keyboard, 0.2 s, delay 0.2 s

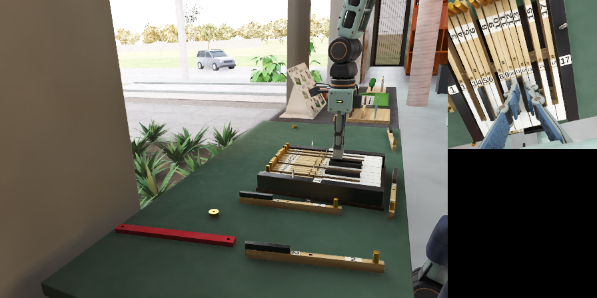R 315 331 906, 0 100 0, 43 0 90, 15. Base. Camera 405, -2 32 95, 100 5 0

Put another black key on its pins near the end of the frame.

> d23 r2 w25 q6 z13
